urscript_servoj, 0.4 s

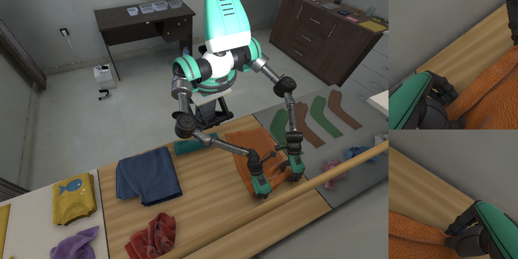R joints 87 32 -94 75 43 -53 73, 685 -137 835, 11 7 -99, 98 -17 10, 0, tips 15 39 125, 22 51 126, 6 50 127, -13 47 122, -28 49 109. L joints 78 20 -78 64 53 -53 41, 677 45 825, -2 -9 -100, -98 18 0, 37, tips 15 -21 124, 21 -73 125, 4 -73 125, -13 -73 122, -27 -75 109. Torso joints 228. Base. Camera 767 -583 1738, -52 31 -80, 51 86 1
servoj([1.5113, 0.5577, -1.6384, 1.3139, 0.7580, -0.9309, 1.2778]) # right
rq_move(255) # right
set_thumb([0.015, 0.039, 0.125]) # right
set_index([0.022, 0.051, 0.126]) # right
set_middle([0.006, 0.050, 0.127]) # right
set_ring([-0.013, 0.047, 0.122]) # right
set_little([-0.028, 0.049, 0.109]) # right
servoj([1.3662, 0.3522, -1.3676, 1.1094, 0.9192, -0.9178, 0.7130]) # left
rq_move(156) # left
set_thumb([0.015, -0.021, 0.124]) # left
set_index([0.021, -0.073, 0.125]) # left
set_middle([0.004, -0.073, 0.125]) # left
set_ring([-0.013, -0.073, 0.122]) # left
set_little([-0.027, -0.075, 0.109]) # left
set_torso([0.228])
set_base([0.000, 0.000, 0.0000])

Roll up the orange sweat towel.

set_thumb([0.020, 0.076, 0.105]) # right
set_index([0.018, 0.030, 0.116]) # right
set_middle([0.005, 0.038, 0.119]) # right
set_little([-0.027, 0.049, 0.109]) # right
servoj([1.3784, 0.3420, -1.3595, 1.0924, 0.9314, -0.9266, 0.6971]) # left
rq_move(178) # left
set_thumb([0.016, -0.029, 0.123]) # left
set_index([0.021, -0.070, 0.125]) # left
set_middle([0.004, -0.071, 0.125]) # left
set_ring([-0.013, -0.069, 0.122]) # left
set_little([-0.027, -0.070, 0.109]) # left
set_base([0.000, 0.000, 0.0002])
